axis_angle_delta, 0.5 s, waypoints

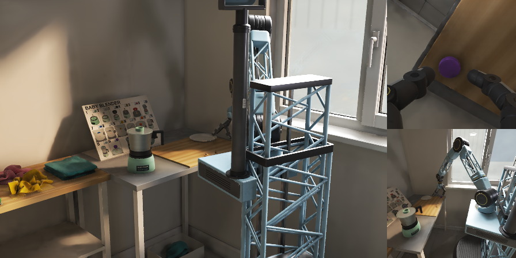R 639 -305 71, -1 0 -100, 70 72 0, 45, tips 0 -35 176, 30 125 157, 0 33 178, -30 119 162. Base. Camera -1301 1128 776, 83 -49 -27, -51 -86 0

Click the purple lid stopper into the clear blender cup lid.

position: 0.1 -0.7 -0.5; rotation: -0.53 -0.36 0.77 0.6; gripper: 4.4; thumb: 0.0 0.0 0.0; index: 0.0 -0.1 0.0; middle: 0.0 0.0 0.0; ring: 0.0 0.6 -0.6
base: 0.0 0.0 0.0
